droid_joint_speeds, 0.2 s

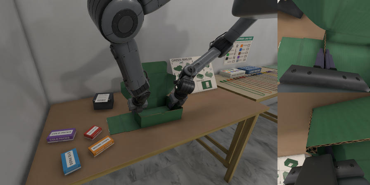R joints 33 -2 -98 69 -33 -82 -34, 321 69 35, 49 -21 -84, 33 94 -4, 15. L joints 37 59 -101 94 5 -23 -106, 407 295 44, 52 -21 -83, -38 -92 0, 8. Torso joints 619. Base. Camera -126 684 461, 72 -56 -41, -62 -78 -1

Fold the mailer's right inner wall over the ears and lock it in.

[0.00, 0.00, 0.00, 0.00, 0.00, 0.00, 0.00, 0.88, 0.00, 0.00, 0.00, 0.00, 0.00, 0.00, 0.00, 0.94, 0.000, 0.000, 0.000, 0.00]
